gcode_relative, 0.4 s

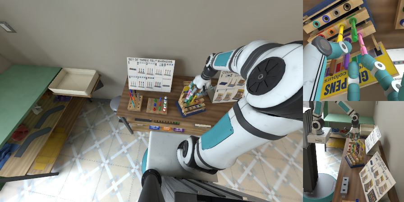R 465 -68 257, 0 4 -100, 85 53 2, 20, tips 0 -18 147, 113 -37 129, 11 15 147, -11 15 146, -113 -36 129. Base. Camera 9 193 844, 51 5 -86, 10 -99 0

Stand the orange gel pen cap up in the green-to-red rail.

G91 G1 X-32.7 Y95.8 Z-15.4 A0.1 B-1.1 C-0.1 S20.5
